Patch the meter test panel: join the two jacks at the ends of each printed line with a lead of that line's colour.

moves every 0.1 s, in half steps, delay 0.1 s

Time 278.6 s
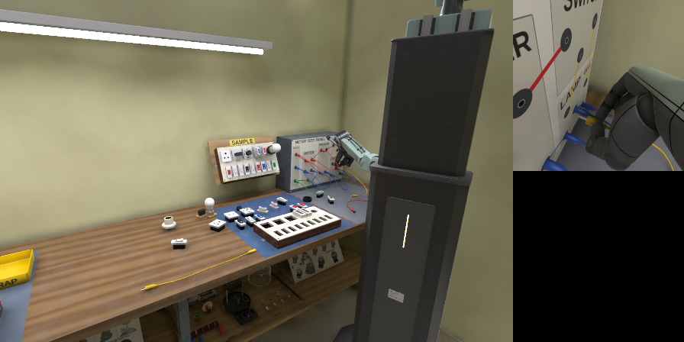C515 R629606667478592533584500555000t523542629i525567631m508554576r487552568e641575548

Rm500499501r500500501
R498500500m500499502r500499501
Rr500499502
hold
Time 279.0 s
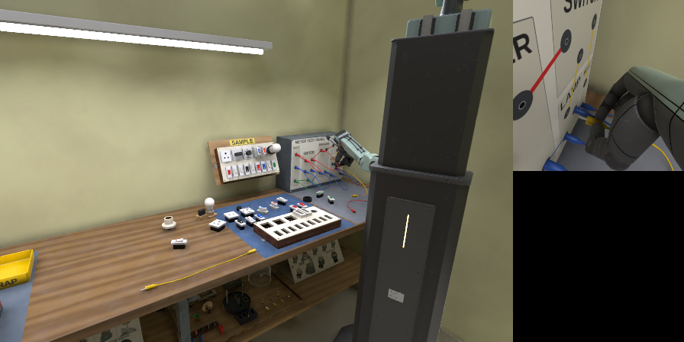C515 R629606667479592534584500554000t524542629i525567631m508554577r487551568e641575548

hold
R496500506498500500500
R490500510498502500500
R489498515498502498500
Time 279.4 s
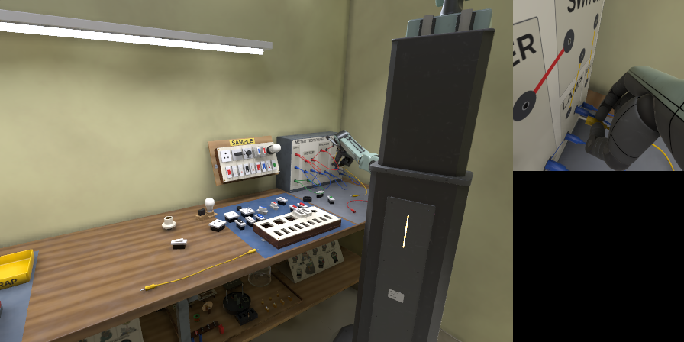C515 R628606668479592533584500554000t524542629i525567631m508553578r487551570e640574548

R489500513
R490498510
R494500506
R496500506
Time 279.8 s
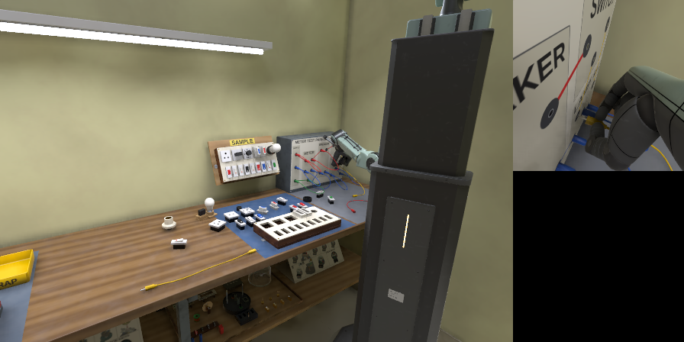C515 R626606671480592532585500553000t524542629i525567631m508553578r487551570e639572552

R496500506
hold
hold
Rt501504498
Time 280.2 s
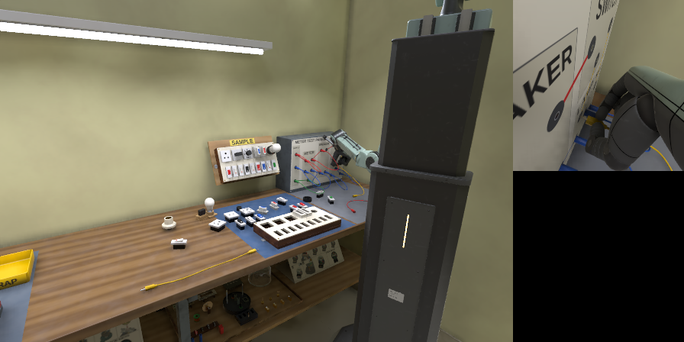C515 R626606672480592532585500553000t524542628i525567631m508553578r487551570e638571553

Rt501505498i501495497m500500499r500501499
R498498502504500504500t501510495i502490494m500500501r499500500
R498498502510500508500t502518491i503483489
R498498502510500508500t504524486i505477484m500500501
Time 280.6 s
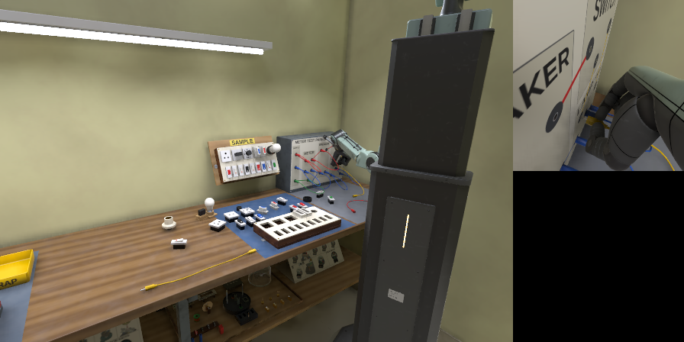C515 R626606672477591536585500553000t523542628i525567631m508553578r486551569e639572551

R496498504506500504500t504524486m500500499r501500499
R494496506504500502500t504525485i505476482m500500498r501501498
R494494508
R491494512
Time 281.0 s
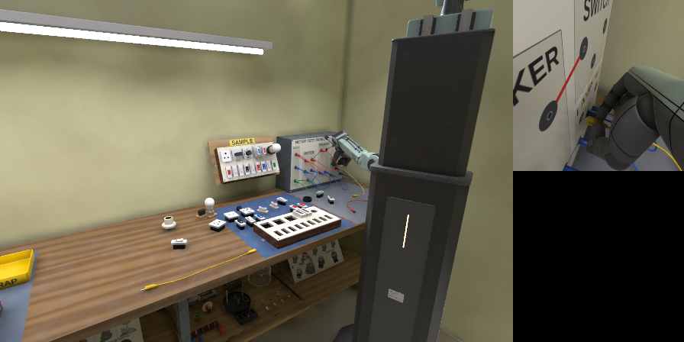C515 R625606672476589538585500553000t523543629i525567631m508553577r487551568e639573550

R487492515
R487492513
R485494515
R483494517
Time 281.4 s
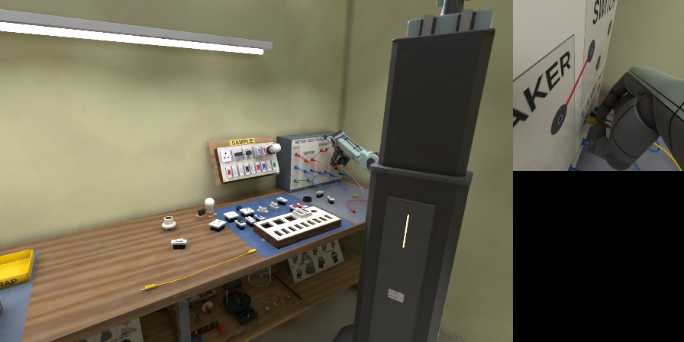C515 R624605674476589538585500553000t521544628i524567632m508553577r487552568e639572551

R483494517
hold
R488494511
hold
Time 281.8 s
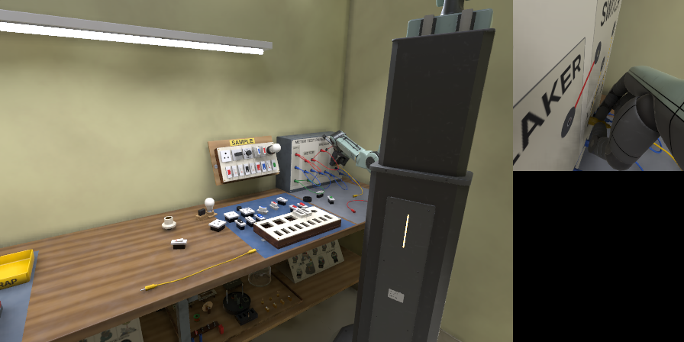C515 R623605675476589538585500553000t520544628i524567632m508553577r487552568e638571553

hold
R494496504t504517490i504482488
R498500500t501505498i501494497
R500500498t500499500i500501500
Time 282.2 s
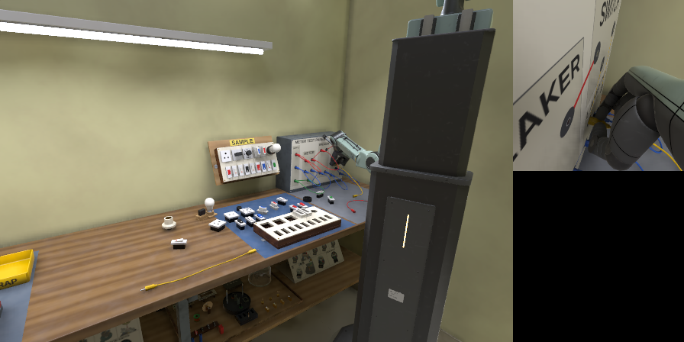C515 R623605675476589538585500553000t520544628i524567632m508553577r487552568e638571552

R500500498500498500500
R500502498t500498500
R504500494t500499500
R515486479t500498500i500501500
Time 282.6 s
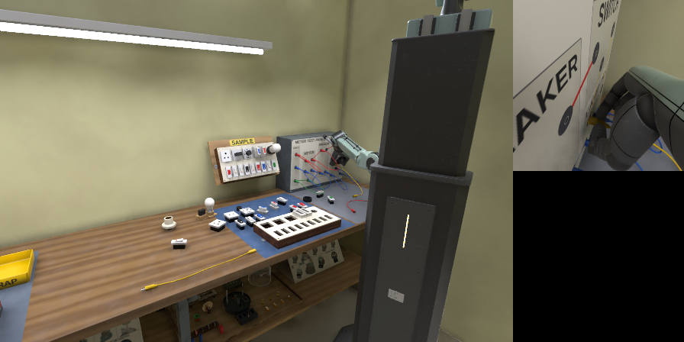C515 R623605674475589538584500554000t520542628i524569632m508553577r487552568e638572552

R524472463500498500500t500495500i499507499m500499503r500499502
R536464446500488500500t501493500i499509498m500499507r500498506
R543468434500478498500t501495500i499506499m500499508r500499506
R545480432500468498500t501499500m500500508r500499507
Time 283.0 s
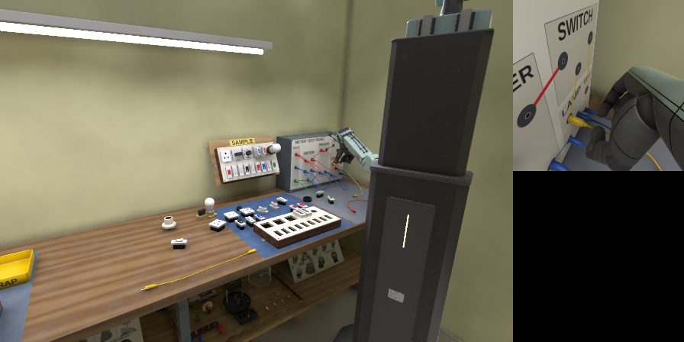C515 R629599665473589537581500559009t521536628i523576631m508552582r487550572e642577545

R539502436498452498500i500499500m500500506r500499506
R535520440498442498500
R532528447500440500500r500499503
R528530451500442500500
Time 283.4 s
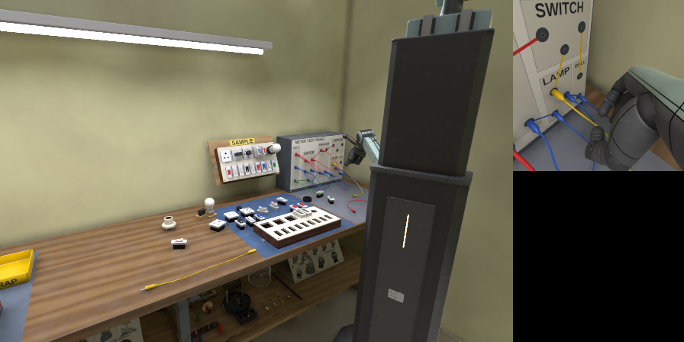C515 R637600650463590525554499584009t522536628i523576631m508552589r487549579e651584531

R528530453502442498500
R526530455502442498500
R524532453500442500500
R524532453500440500500
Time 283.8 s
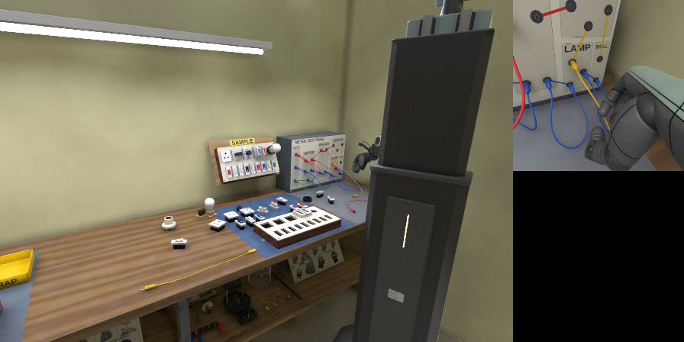C515 R643608637457590505508498600008t522537628i523576631m508552589r487548580e659587523

R526536451502438498500
R524542449502436498500
R518550449500440498500
R506560458500454500500
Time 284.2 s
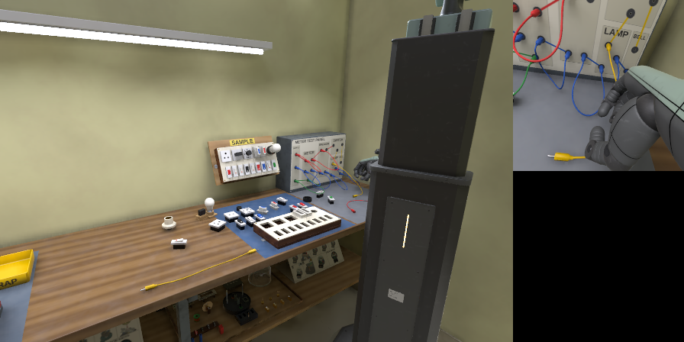C515 R647617626460591488462496592008t522537628i523576631m508552589r487548580e664586525

R499554470498470500500
R499528486
hold
R500498500500500500500
